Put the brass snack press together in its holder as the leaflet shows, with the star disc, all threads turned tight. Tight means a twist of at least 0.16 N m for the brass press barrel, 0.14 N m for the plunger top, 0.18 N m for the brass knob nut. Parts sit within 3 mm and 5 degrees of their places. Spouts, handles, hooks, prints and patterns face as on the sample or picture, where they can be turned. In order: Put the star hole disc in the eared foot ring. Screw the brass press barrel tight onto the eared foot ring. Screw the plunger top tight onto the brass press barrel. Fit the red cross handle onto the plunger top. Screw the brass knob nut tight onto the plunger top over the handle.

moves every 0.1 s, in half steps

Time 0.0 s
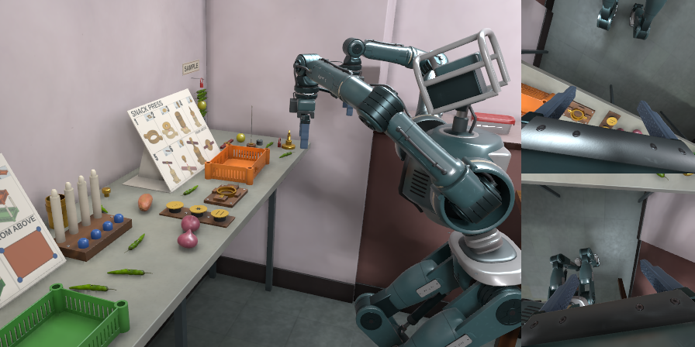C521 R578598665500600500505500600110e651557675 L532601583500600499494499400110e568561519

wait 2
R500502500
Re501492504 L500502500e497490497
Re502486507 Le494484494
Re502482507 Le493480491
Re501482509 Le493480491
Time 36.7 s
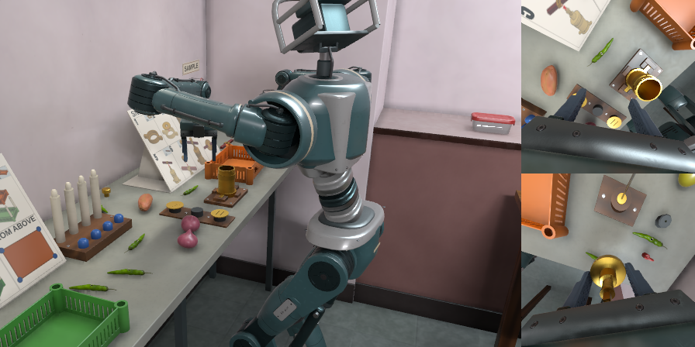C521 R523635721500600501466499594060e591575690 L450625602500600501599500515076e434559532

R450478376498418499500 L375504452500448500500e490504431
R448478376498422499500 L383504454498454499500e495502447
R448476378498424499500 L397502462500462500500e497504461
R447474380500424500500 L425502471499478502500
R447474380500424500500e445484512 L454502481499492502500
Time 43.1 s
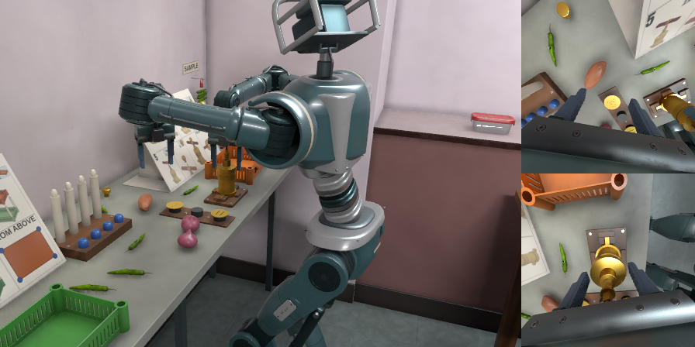C521 R475635611500600500599500484070e513573675 L423626591500600500589500546076e432561518

R500500500500470500500e500494500
R500500500500442500500
R500498500500414500500
R500500500500394500500
R500500500500384500500e499496497
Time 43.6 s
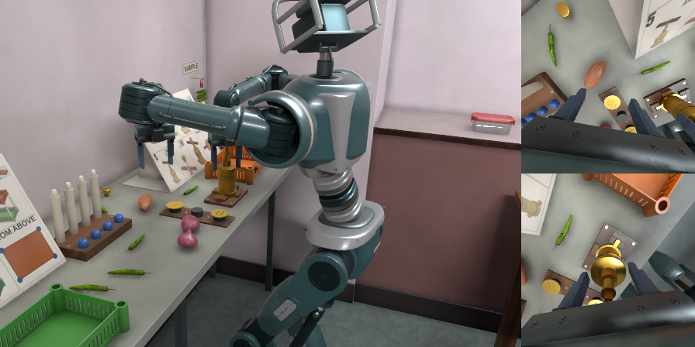C521 R475635611500600500586500551070e513573675 L423626591500600500589500546076e432561518

R500500500501384498500
R500500500501384498500
R500500500500384500500
R500500500500382500500e500494500
R500500500500382500500
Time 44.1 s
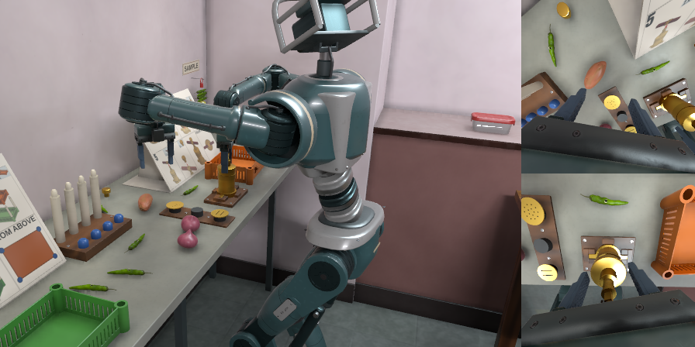C521 R475635611500600500495500600070e513572675 L423626591500600500589500546076e432561518

R500500500500382500500
R500500500501384498500
R500500500501384498500
R500500500500382500500e499496497
R500500500500382500500
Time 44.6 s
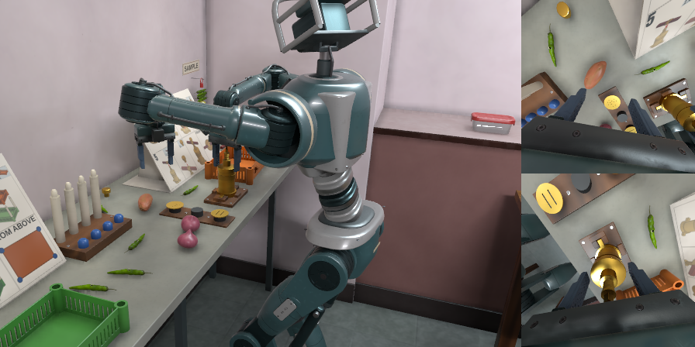C521 R475635611500600500410500544070e513572675 L423626591500600500589500546076e432561518

R500500500500384500500
R500500500500382500500
R499500502500384500500e502494501
R500500500501384498500
R500500500501386498500
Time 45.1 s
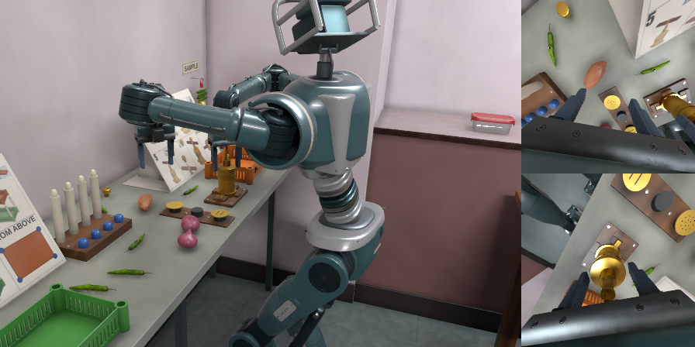C521 R475635611501600500418501442070e513572675 L423626591500600500589500546076e432562518

R500500500500402500500
R500500500500422500480
R500500500500456500500
hold
hold
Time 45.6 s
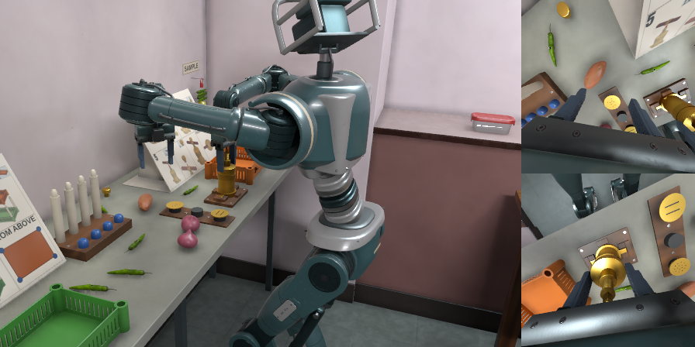C521 R475635611500600500453500412060e513573675 L423626591500600500589500546076e432561518

hold
hold
R500500500500528500500e500492500
R500502500499560502500
R500502500499588502500
R500502500500608500500
